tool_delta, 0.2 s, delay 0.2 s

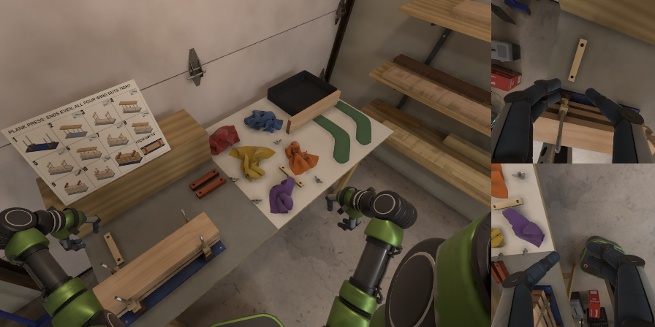R 298 725 344, -3 99 14, 58 13 -81, 40, tips 0 -29 146, 12 28 147, -12 28 147. L -516 770 290, -3 100 4, 63 -1 78, 36, tips 0 27 145, 12 -26 147, -12 -26 147. Base. Camera 977, 0 79 61, 100 0 0

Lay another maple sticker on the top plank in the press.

R500500500500500500501t500500500i500499500m500500500 L511517597501494524501t500500500i500500500m500500500
